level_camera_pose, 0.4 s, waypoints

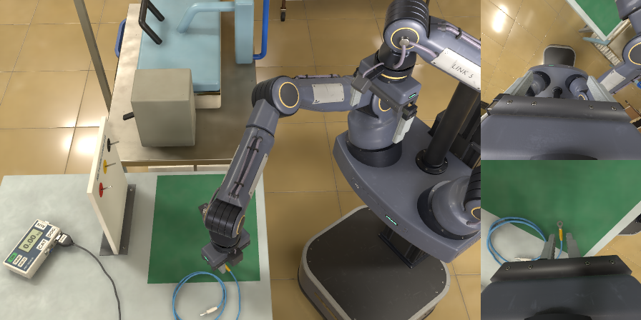R -34 1130 537, 0 100 0, 77 0 64, 22. L 268 724 659, 0 100 0, -57 0 82, 110. Camera 2017, 0 79 61, 100 0 0
R491783384500600500577500564022 L567681415500600500443500582110

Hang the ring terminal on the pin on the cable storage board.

R491787384500600500578500563022
